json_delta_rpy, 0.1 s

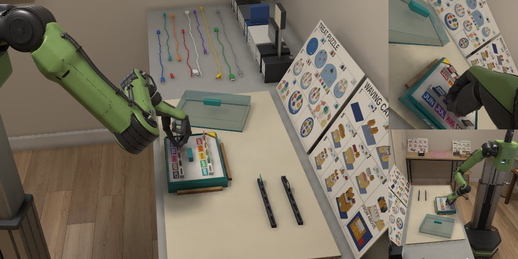R 271 -457 890, -34 -9 -94, 22 -98 2, 2, tips 15 38 125, 24 55 125, 6 55 126, -10 42 56. Base. Camera -1003 -654 1789, 83 9 -55, 8 -100 -5

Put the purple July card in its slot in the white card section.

{"arm": {"position": {"x": 0.0, "y": -0.1, "z": -0.6}, "grip": 0.11, "thumb": {"thumb_x": 0.0, "thumb_y": -2.7, "thumb_z": 0.0}, "index": {"index_x": -0.1, "index_y": 2.3, "index_z": -0.1}, "middle": {"middle_x": 0.0, "middle_y": 2.7, "middle_z": 0.0}, "ring": {"ring_x": 0.0, "ring_y": -0.3, "ring_z": 2.0}}}
